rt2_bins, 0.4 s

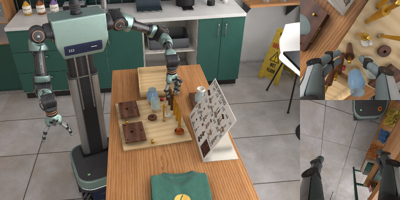R 457 -274 117, 0 0 -100, 0 100 0, 126, tips 0 -75 146, 12 74 147, -12 74 147. L 374 465 136, 0 0 -100, 34 -94 0, 43, tips 0 31 146, 12 -30 147, -12 -29 147. Base. Camera 1926 -301 1230, -78 31 -55, 39 92 -4

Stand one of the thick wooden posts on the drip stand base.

0 128 128 128 128 128 128 0 128 128 128 128 128 128 128 128 128 128 128 116 128 128 128 210 128 121 127 128 134 127 128 134 127 128 128 128
